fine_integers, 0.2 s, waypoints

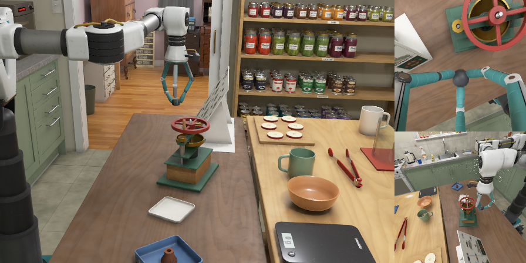R 613 60 245, 0 0 -100, -92 -40 0, 22, tips 0 -17 198, 15 9 199, -15 9 199. Base. Camera 564 -1395 700, 8 93 -37, 100 -8 3
61251,6045,24537,-26248,17189,-21,2205,0,-1701,19801,1493,881,19897,-1542,916,19879,0,0,0

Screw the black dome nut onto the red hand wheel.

63640,-176,27211,-27647,14985,-25,708,0,-431,19407,-408,-188,19152,376,-126,19136,-8,8,2
